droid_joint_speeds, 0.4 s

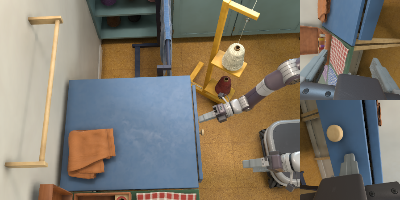R joints -12 73 36 47 0 -51 -87, 694 -58 739, 95 20 -26, 26 0 96, 0. L joints 10 6 43 105 -25 -32 -75, 551 226 952, 83 -8 -55, -55 1 -83, 94. Torso joints 644. Base. Camera 897 489 2246, 2 -40 -91, -100 5 -5

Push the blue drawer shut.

[0.01, 0.19, -0.18, -0.19, 0.01, 0.15, -0.01, 1.00, 0.00, 0.00, 0.00, 0.00, 0.00, 0.00, 0.00, 0.00, 0.000, 0.000, 0.000, 0.000]
